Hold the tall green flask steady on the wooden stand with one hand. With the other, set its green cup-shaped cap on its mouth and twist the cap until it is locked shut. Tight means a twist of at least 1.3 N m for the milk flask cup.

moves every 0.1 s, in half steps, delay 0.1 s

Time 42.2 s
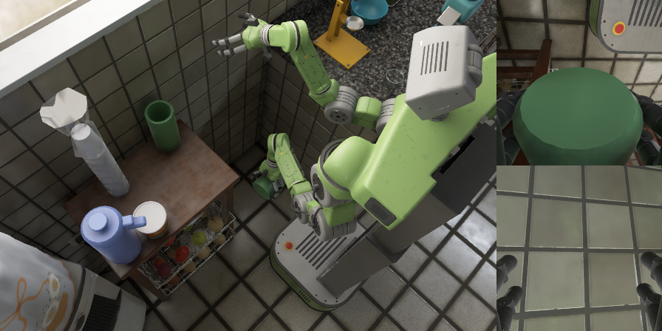C565 R494739479429550550443500418125t518429646i518570646m482570646r482430646e586766432 L532882406487594468572486432078t518547646i518453646m482449647r482550646e562799356

hold
R502496499 L493476504503498497500
L485452513509496495500
L474422524518492491500
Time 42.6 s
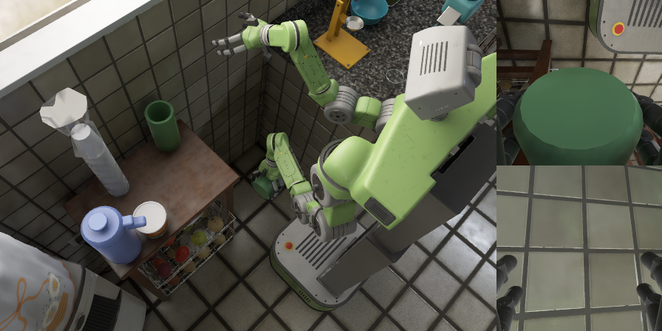C565 R494738480429550550443500418125t518429646i518570646m482570646r482430646e585766432 L530877407489595470573487433078t518547646i518453646m482449647r482550646e562798355

L468404528521490488500
L463392531525490487500
L461390530528490488500
L458388527530490489500e490478501
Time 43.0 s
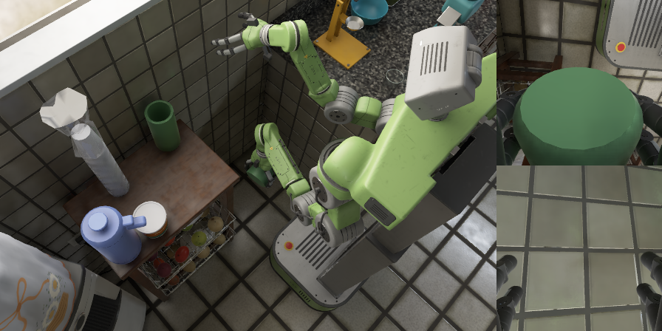C565 R494738479429550550443500418125t518429646i518570646m482570646r482430646e585766432 L523857414500599487576492436078t518547646i518453646m482449647r482550646e561793354

L457386525532490489500e488480503
L456388521534488488500
L452392516537488490500
L446396509538486489500
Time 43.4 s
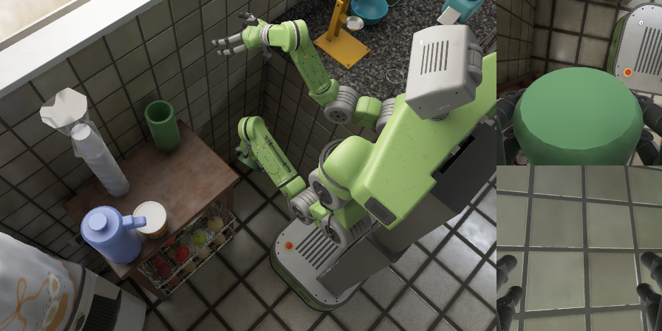C565 R494738479429550550443500418125t518429646i518570646m482570646r482430646e586766432 L514834419508599512581501441078t518547646i518453646m482449647r482550646e558788354

L438398503541484490500
L426408490542480488500
L417420478544476487500
L407438464544472487500
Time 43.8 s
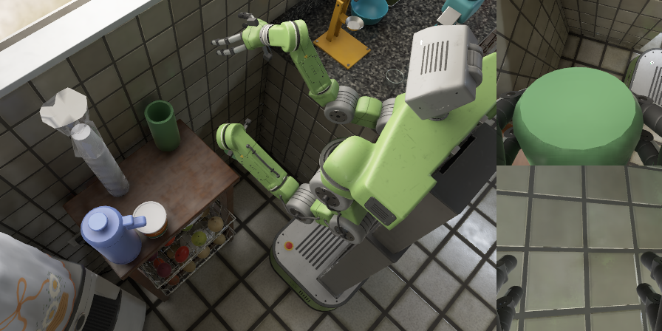C565 R494738479429550550443500418125t518429646i518570646m482570646r482430646e586766432 L501817419512591539588509452078t518547646i518453646m482449647r482550646e555785353

L401456453545470489500
L399476444545468489500
L398488440545466489500
L401502437549464488500
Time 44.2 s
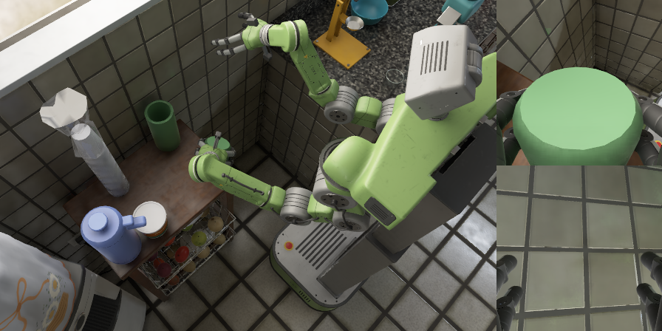C565 R494738479429550550443500418125t518429646i518570646m482570646r482430646e586766432 L478808408506570571597512479078t518547646i518453646m482449647r482550646e547784350

L408512439552460487500
L431522449556460486500
L457530465554464487500
L481540483537476490500
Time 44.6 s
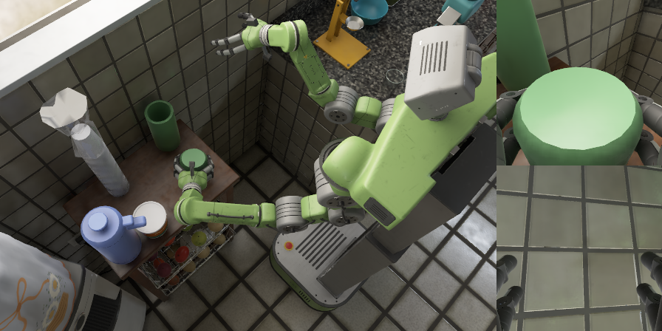C565 R494738479429550550443500418125t518429646i518570646m482570646r482430646e586766432 L463810399493543590600506506078t518547646i518453646m482449647r482550646e544787346

L496546495515488496500
L502544501
L505538503
L504526501
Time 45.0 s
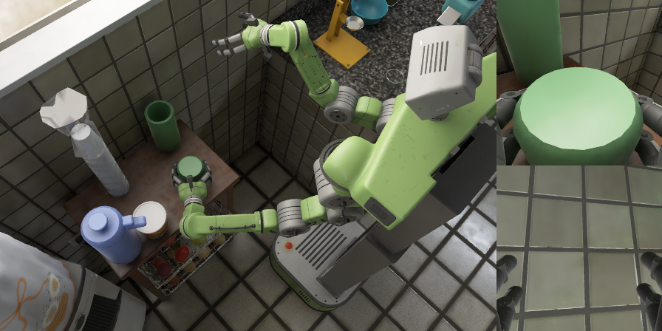C565 R494738479429550550443500418125t518429646i518570646m482570646r482430646e586766432 L461819398487532594599501514078t518547646i518453646m482449647r482550646e546792345

L504516499
Re500500500 Le500510500
L502500501
hold
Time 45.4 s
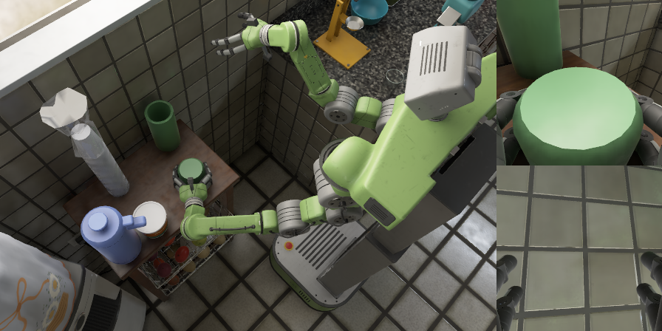C565 R494739479429550550443500418125t518429646i518570646m482570646r482430646e586766432 L461822398486533594599501514078t518547646i518453646m482449647r482550646e546793345

hold
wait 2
L504498499
L504496499
hold
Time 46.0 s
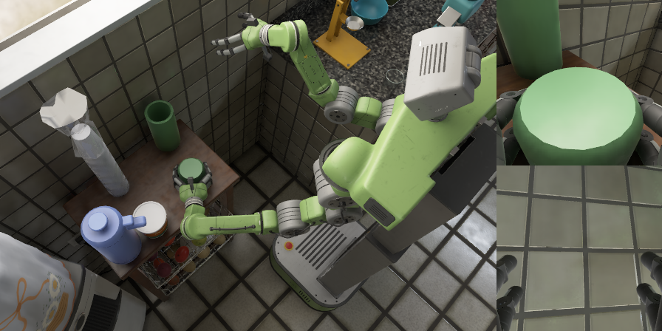C565 R494738479429550550443500418125t518429646i518570646m482570646r482430646e586766432 L461822398486533594599501514078t518547646i518453646m482449647r482550646e546793345

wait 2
Lt500485499i500526497m500526498r500475498
Lt500499500i500500501m500500501r500500501
Lt500501500i500499500m500499500r500501500
Lt500501500i500499500m500499500r500501500
Lt500502500i500500499m500499500r500502500
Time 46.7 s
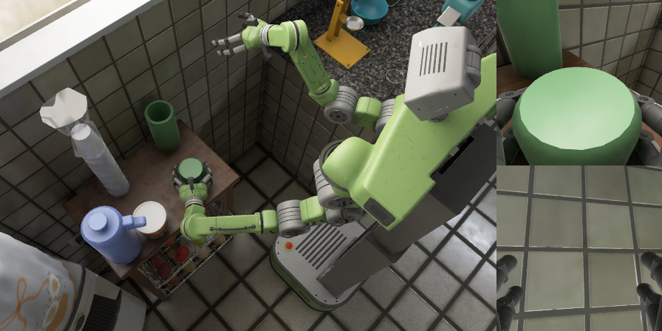C565 R494738479429550550443500418125t518429646i518570646m482570646r482430646e586766432 L461822398486533594599501514083t518549646i518450647m482446647r482552646e546793345

Lt500502500i500499500m500499500r500502500
Lt500509500i500490500m500492500r500508500
Lt500511500i500488500m500492500r500508500
Lt500508501i500491500m500494500r500506500
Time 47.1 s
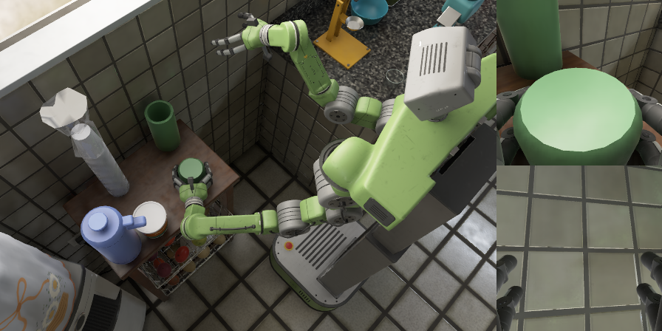C565 R494738479429550550443500418125t518429646i518570646m482570646r482430646e586766432 L461822398486533594599501514088t518552646i518448647m482444647r482555647e546793345

Lm500499500
hold
hold
R501508496500498500500 L504490501
R496526487500496500500 L504474501
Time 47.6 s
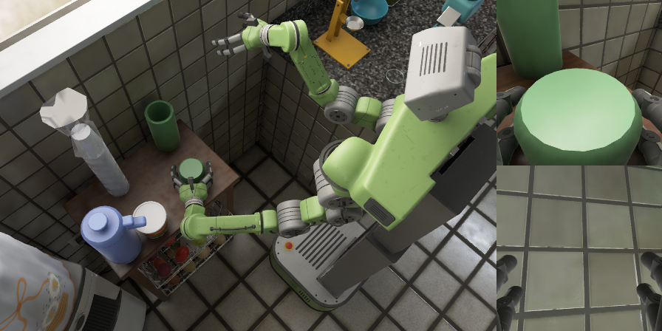C565 R494738479429550550443500418125t518429646i518570646m482570646r482430646e586766432 L461821398486533594599501514105t518560647i518439647m482439647r482561647e546793345

R488546474500494500500 L502456499494502500500
R481564464501492502500 L502442499482506497500
R475578457501490502500 L500438500466512491500
R472586452501488502500 L498442501448516486500
